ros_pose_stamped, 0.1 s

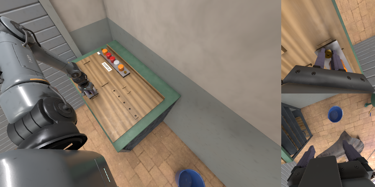R 363 -336 267, 0 0 -100, 0 -100 0, 94. L 105 647 55, 0 0 -100, -83 56 0, 23. Base. Head 55 61. Camera 197 54 831, 27 40 -87, 82 -57 0
right_pose: {position: {x: 0.3626, y: -0.3365, z: 0.2666}, orientation: {x: 1.000, y: 0.000, z: 0.000, w: 0.000}}
right_gripper: {position: 0.0940}
left_pose: {position: {x: 0.1046, y: 0.6472, z: 0.0555}, orientation: {x: -0.468, y: 0.884, z: 0.001, w: 0.000}}
left_gripper: {position: 0.0234}
base: {forward: 0.0000, left: 0.0000, turn_left: 0.000}
head: {pan: 0.968, tilt: 1.065}

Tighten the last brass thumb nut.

left_pose: {position: {x: 0.1046, y: 0.6473, z: 0.0557}, orientation: {x: -0.261, y: 0.965, z: 0.001, w: 0.000}}
left_gripper: {position: 0.0179}
base: {forward: 0.0000, left: -0.0001, turn_left: 0.000}
